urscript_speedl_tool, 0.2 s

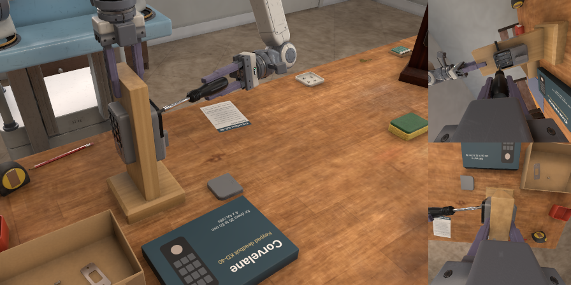R -165 364 664, 0 100 -1, -86 0 -51, 35. L -14 426 775, -74 1 -67, 15 98 -15, 29. Camera 649, 0 60 80, 100 1 0

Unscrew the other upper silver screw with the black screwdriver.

speedl(in_tool([0.000, 0.000, 0.000, 0.00, 0.00, 0.00]), a=5) # right
rq_move(175) # right
speedl(in_tool([-0.004, -0.007, 0.000, 0.05, 0.03, -2.23]), a=5) # left
rq_move(195) # left
